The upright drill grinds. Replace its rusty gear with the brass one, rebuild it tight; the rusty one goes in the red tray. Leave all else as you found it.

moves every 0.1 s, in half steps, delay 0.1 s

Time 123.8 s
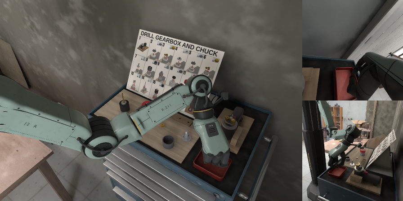C542 R545668354500600498526498403000t522543629i524569631m508554576r486552568e456626349

R500502500500502500500t500503498m500500502r500499501
Ri500497498r500499502
Rm500500503
Rr500499502
hold
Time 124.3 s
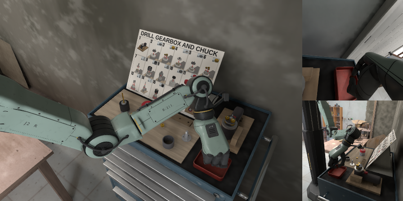C542 R545668354500600498525498403000t523543628i524569631m508554579r486551570e456626349

R497506501
R497518501
R497530501500502500500
R500538500
R500536500
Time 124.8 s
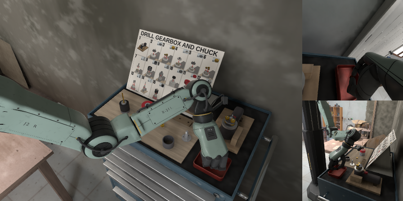C542 R545674354500600497524497403000t523543628i524569631m508554579r486550570e455627349

R500524500
R500512500t500502499i500498499
Rt500500501i500499500
Rt500499500i500501500
Rt500498500
